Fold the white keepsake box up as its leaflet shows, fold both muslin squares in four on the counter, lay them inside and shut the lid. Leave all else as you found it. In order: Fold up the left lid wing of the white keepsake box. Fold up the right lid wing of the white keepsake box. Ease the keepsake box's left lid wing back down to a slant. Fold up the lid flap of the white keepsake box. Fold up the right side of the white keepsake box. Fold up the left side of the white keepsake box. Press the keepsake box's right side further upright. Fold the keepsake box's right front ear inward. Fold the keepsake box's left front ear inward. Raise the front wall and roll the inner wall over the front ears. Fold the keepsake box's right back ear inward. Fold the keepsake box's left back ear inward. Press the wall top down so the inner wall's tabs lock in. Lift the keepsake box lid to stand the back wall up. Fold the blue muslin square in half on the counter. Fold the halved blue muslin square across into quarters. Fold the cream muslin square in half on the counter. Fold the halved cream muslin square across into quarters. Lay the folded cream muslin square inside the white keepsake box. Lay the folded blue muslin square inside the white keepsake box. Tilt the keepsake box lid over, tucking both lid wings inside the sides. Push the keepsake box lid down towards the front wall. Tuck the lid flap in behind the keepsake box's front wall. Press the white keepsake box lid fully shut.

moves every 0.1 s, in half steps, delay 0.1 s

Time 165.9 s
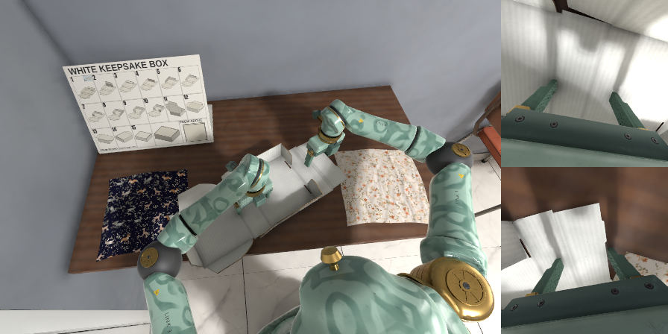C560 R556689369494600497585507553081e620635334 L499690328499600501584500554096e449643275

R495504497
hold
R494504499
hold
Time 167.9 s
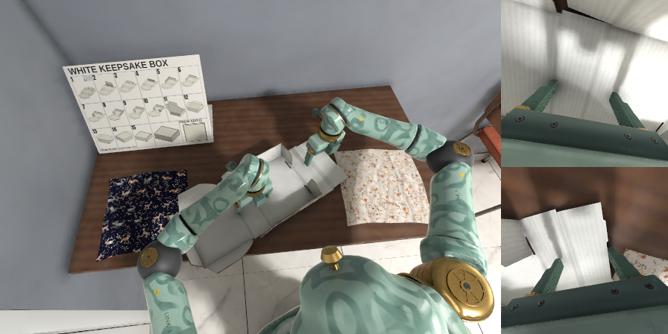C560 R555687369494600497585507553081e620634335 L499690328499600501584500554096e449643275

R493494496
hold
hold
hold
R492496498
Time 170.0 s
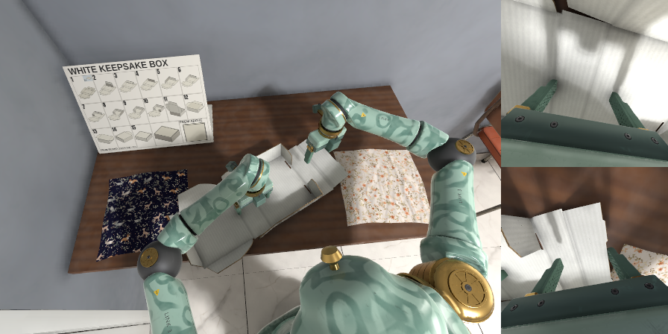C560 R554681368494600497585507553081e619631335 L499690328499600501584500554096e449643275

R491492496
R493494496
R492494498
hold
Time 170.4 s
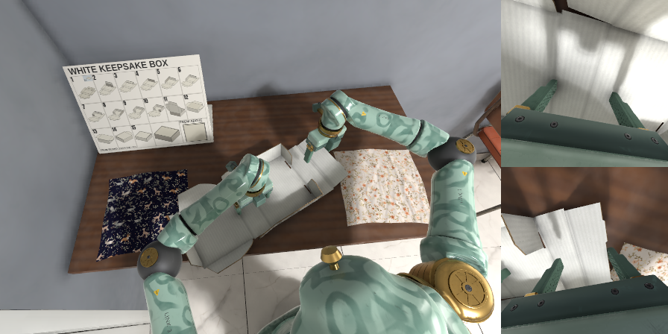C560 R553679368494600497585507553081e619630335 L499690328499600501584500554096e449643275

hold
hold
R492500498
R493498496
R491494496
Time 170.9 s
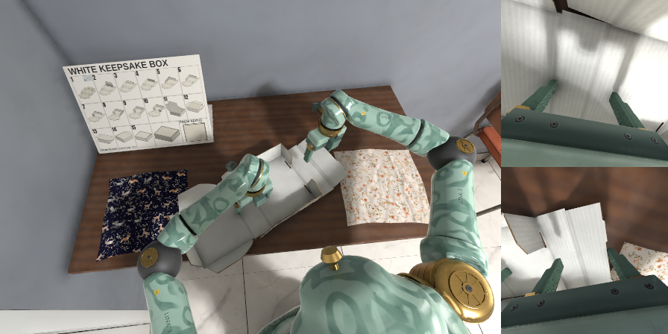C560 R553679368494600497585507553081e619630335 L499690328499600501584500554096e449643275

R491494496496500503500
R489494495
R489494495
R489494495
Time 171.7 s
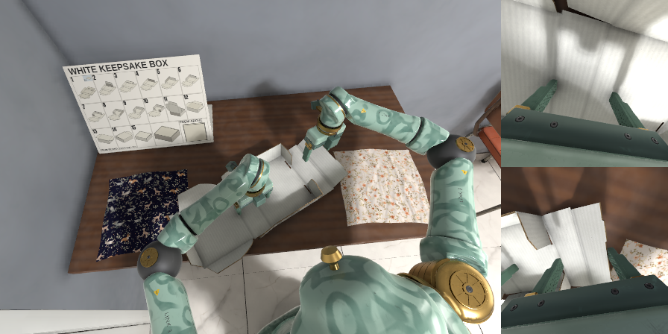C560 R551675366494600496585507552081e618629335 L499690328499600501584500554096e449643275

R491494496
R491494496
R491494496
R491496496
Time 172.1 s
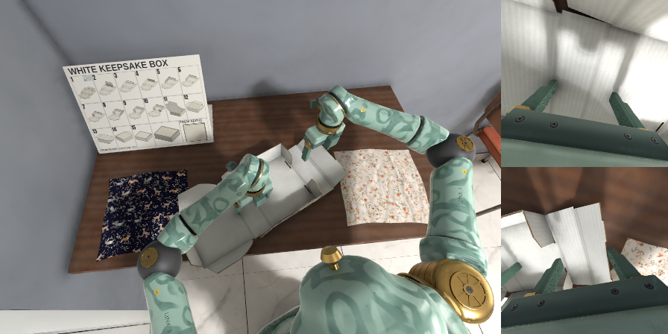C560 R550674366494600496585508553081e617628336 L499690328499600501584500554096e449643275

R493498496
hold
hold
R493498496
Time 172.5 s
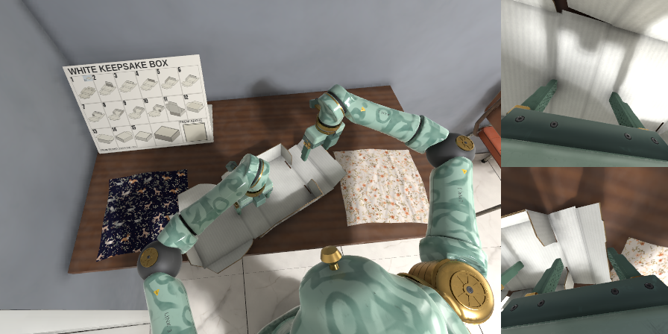C560 R550673365494600496585508553081e617627336 L499690328499600501584500554096e449643275

R491494496
R487490494
R484488492
R482488491
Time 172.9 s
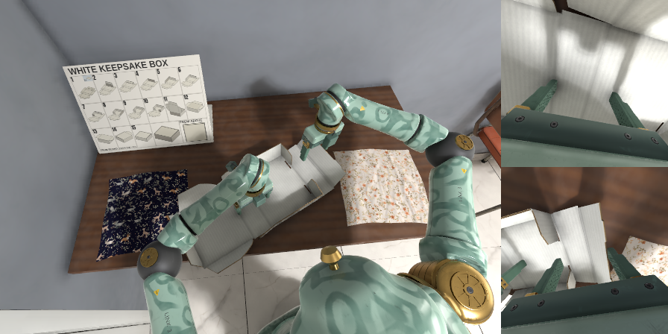C560 R548671365494600496585508553081e616627336 L499690328499600501584500554096e449643275

R482488491
R482490491
R480490490
R480490490
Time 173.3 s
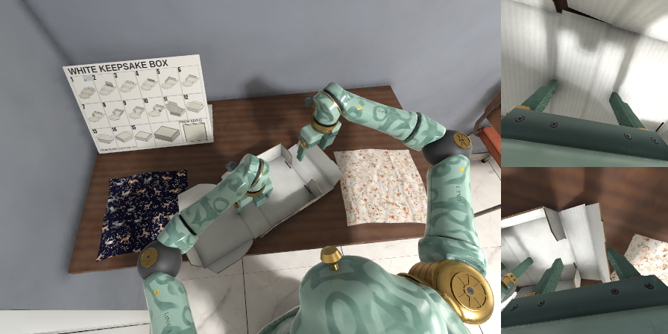C560 R545669363494600495585508552081e614626337 L499690328499600501584500554096e449643275

R480490490
R482490491
R480490490
R480492490
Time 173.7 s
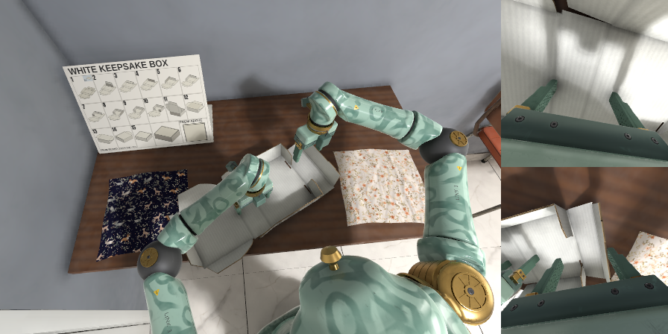C560 R542666360494600495585508552080e611625337 L499690328499600501584500554096e449643275

R480492490
R480494490
R480494490
R480494490
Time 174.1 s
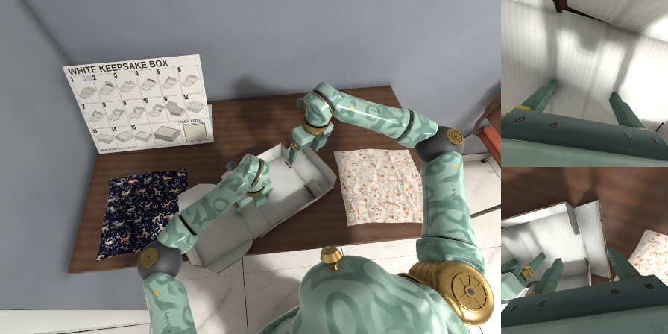C560 R538665358494600495585508553080e609624338 L499690328499600501584500554096e449643275

R480496490
R480496490
R482496491
R486498493
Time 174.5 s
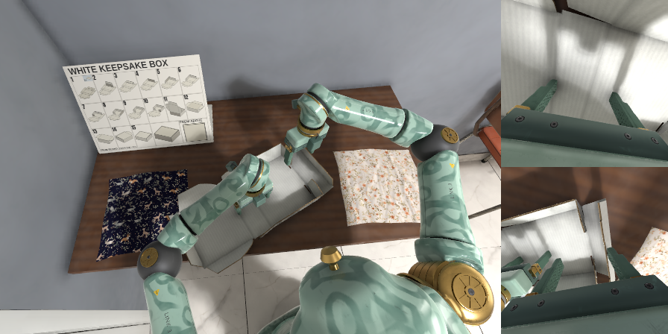C560 R534663356494600495585508553080e606623338 L499690328499600501584500554096e449643275

R488500496
R492500498
hold
hold
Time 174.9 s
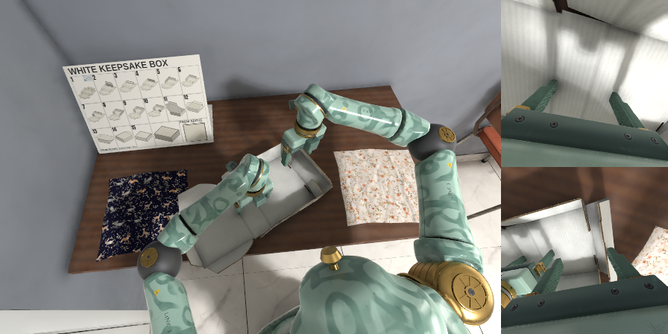C560 R532663355493600495585508553080e604622339 L499690328499600501584500554096e449643275

hold
R506504505
R514508512
R523510516
R529514519
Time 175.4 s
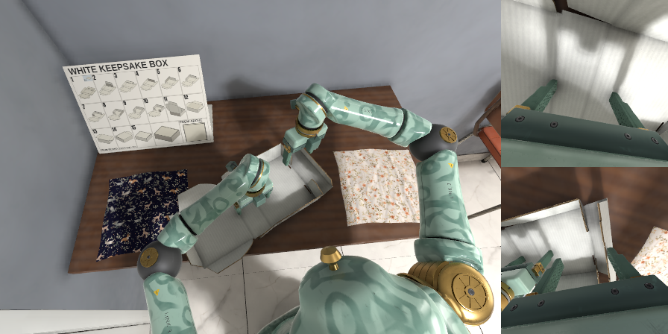C560 R534663356493600495585508553080e605623339 L499690328499600501584500554096e449643275

R532516520
R531520522
R530522521
R528522520
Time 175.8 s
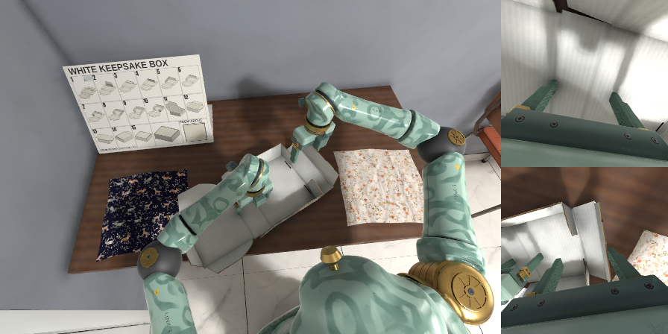C560 R541666360493600495585508553080e610624338 L499690328499600501584500554096e449643275

R529522519
R529524519
R529524519
R530522521
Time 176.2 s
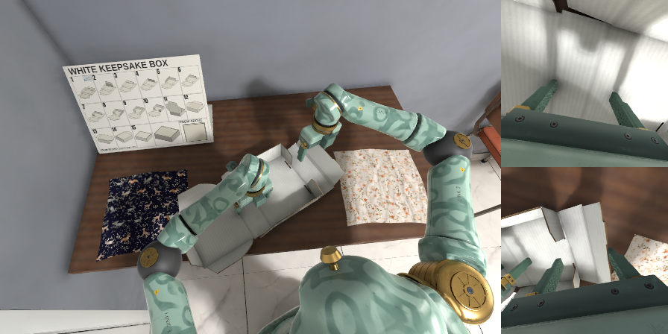C560 R547671364493600495585508553080e615627336 L499690328499600501584500554096e449643275

R531516522
R532508520
R528494516
R522480513
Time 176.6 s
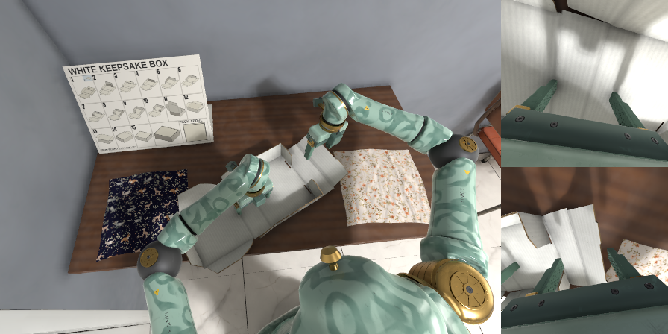C560 R553674368493600495585509553080e619628335 L499690328499600501584500554096e449643275

R517470511
R518468509501500498485
R527476509503500495500
R534486512504500491476
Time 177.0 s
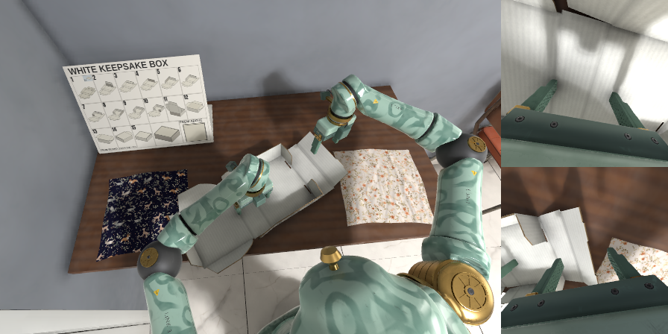C560 R558668370493600496585508553078e621625334 L499690328499600501584500554096e449643275

R538492514504500491500
R539496515504500491500
R539502517
R536508518
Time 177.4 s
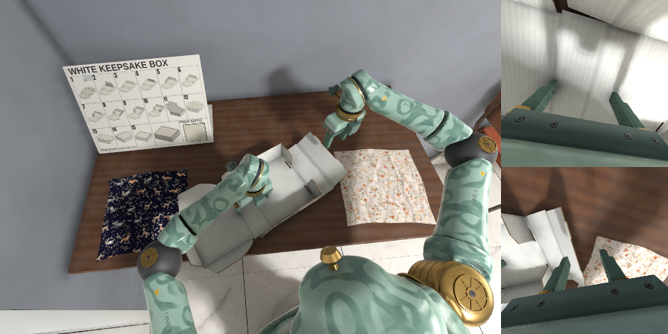C560 R566666372499600499585501553054e624623332 L499690328499600501584500554096e449643275

R529518514
R520526510
R512534508
R506538505
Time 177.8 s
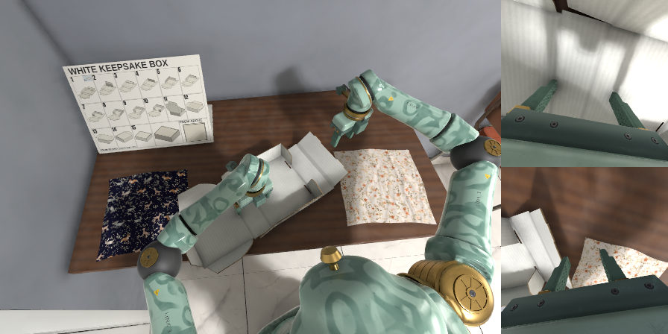C560 R572669375500600499585501553054e627624331 L499690328499600501584500554096e449643275

R503534504
R501524503
R499514502
hold
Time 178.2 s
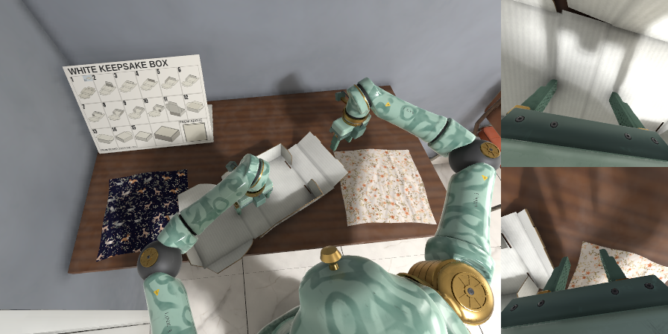C560 R573676376500600499585501553054e628627331 L499690328499600501584500554096e449643275

hold
hold
R496502498
R491502496
R484502492
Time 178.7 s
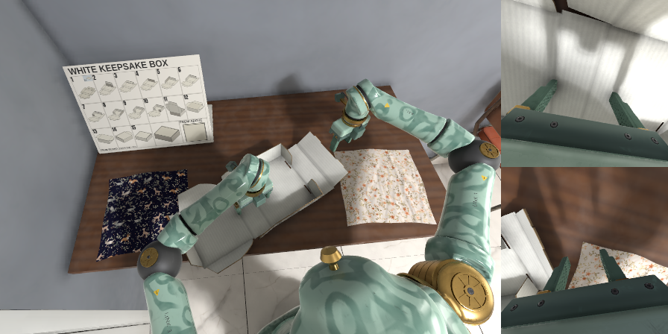C560 R573676375500600499585500553054e628627331 L499690328499600501584500554096e449643275

R480502490
R481498488
R482492491
R484486492
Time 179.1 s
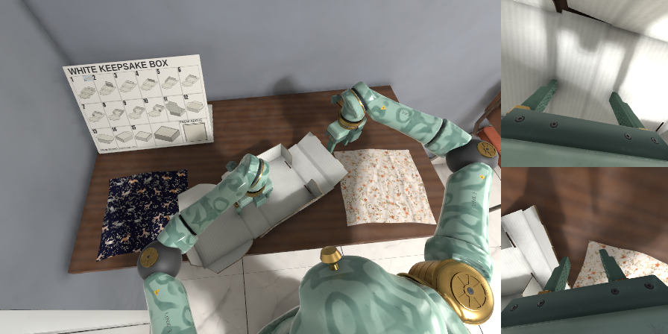C560 R569676373500600499585500553054e627627331 L499690328499600501584500554096e449643275

R484482492
R484482492
R484482492
R481484493
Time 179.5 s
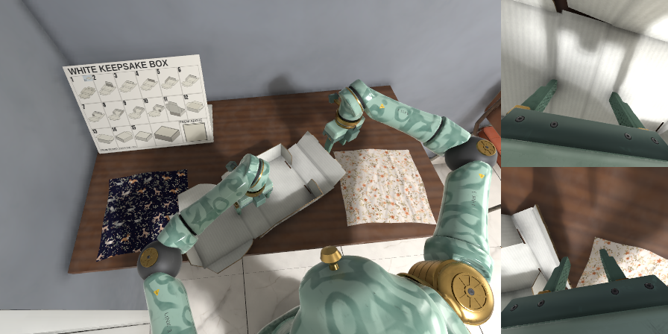C560 R566673371500600499585500553054e626626332 L499690328499600501584500554096e449643275

R481486493
R482488491
R482488491
R480488490
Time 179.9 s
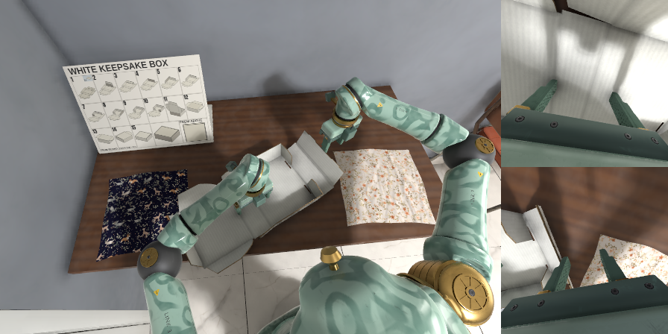C560 R563669369500600499585500553054e624624333 L499690328499600501584500554096e449643275

R480488490
R480488490
R480490490
R478490489
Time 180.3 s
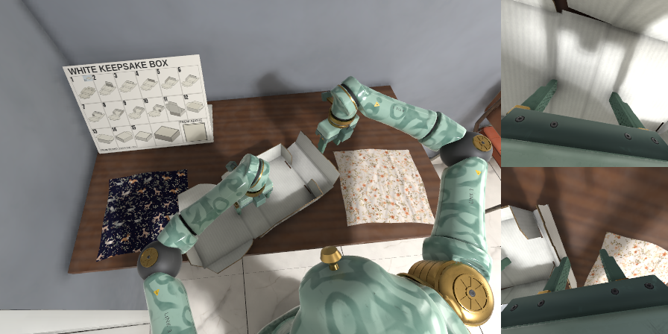C560 R559666367500600499585500553054e621623334 L499690328499600501584500554096e449643275

R478492489
R478492489
R478492489
R477494488
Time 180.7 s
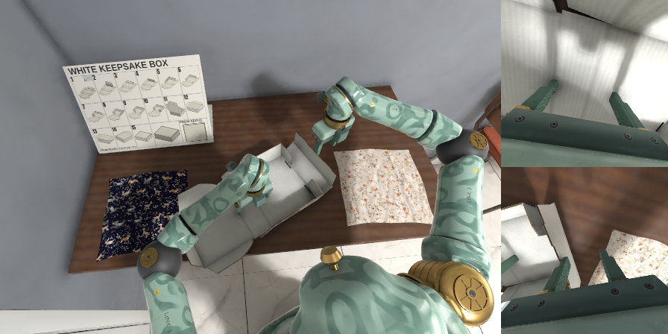C560 R555664364500600499585500553054e619622334 L499690328499600501584500554096e449643275

R477496488
R477498488
R477498488
R478500489
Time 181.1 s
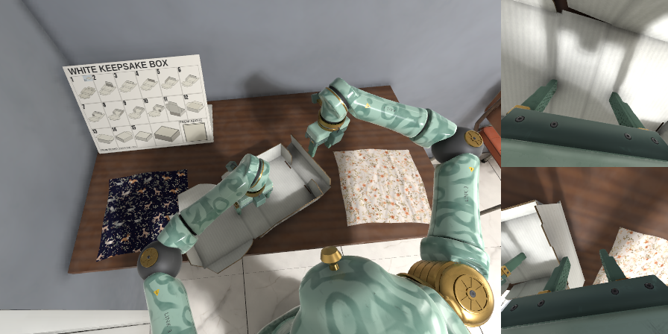C560 R550663361500600499585500553054e616621335 L499690328499600501584500554096e449643275

R477500488
R477502488
R477502488
R477504488
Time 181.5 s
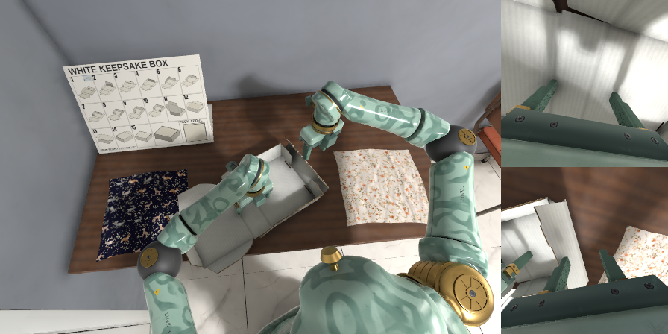C560 R546663358500600499585500553054e613621337 L499690328499600501584500554096e449643275

R477506488
R478508489
R478510489
R478512489
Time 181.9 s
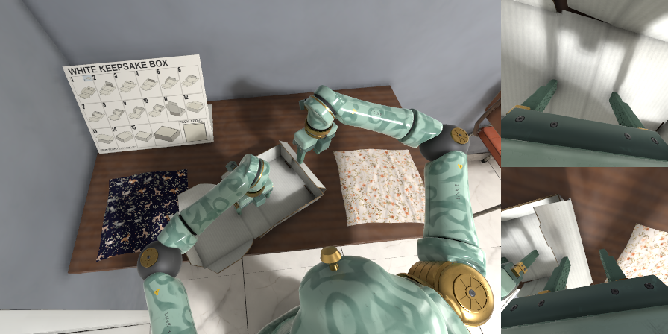C560 R541663356500600499585500553054e609622337 L499690328499600501584500554096e449643275

R480514490
R484518492
R486520493
R489518495
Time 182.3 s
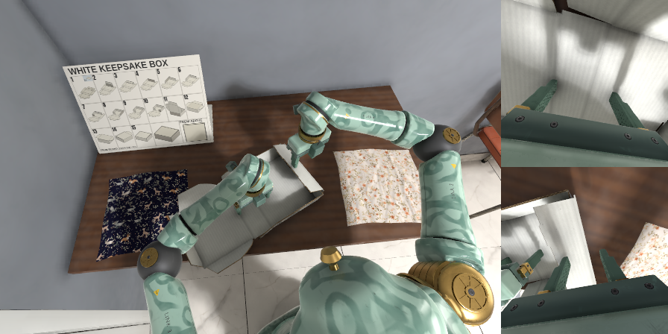C560 R537666353500600499585500553054e606623338 L499690328499600501584500554096e449643275

R493516496
hold
hold
hold
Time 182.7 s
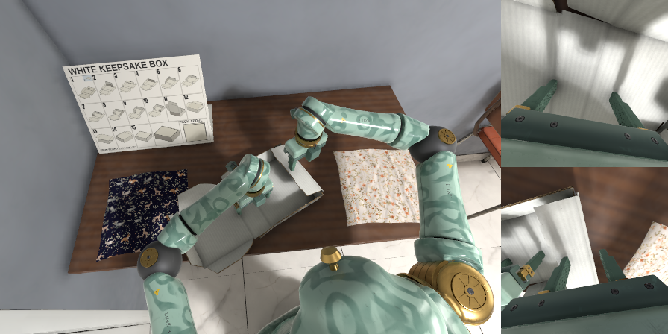C560 R536668352500600499585501553054e605624339 L499690328499600501584500554096e449643275

R499508502
R498512499
R498518499
R498522499
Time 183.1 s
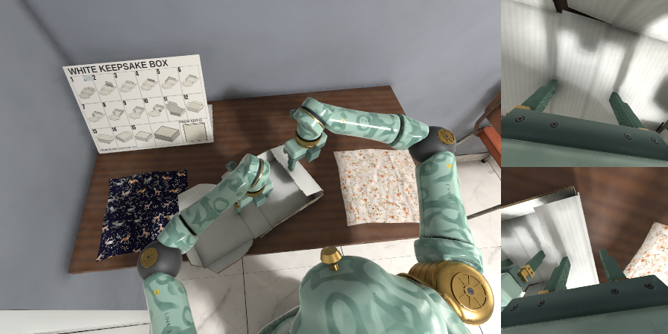C560 R535669352499600499585501553054e605625339 L499690328499600501584500554096e449643275

R498524499
R498524499
R498524499
R500526500
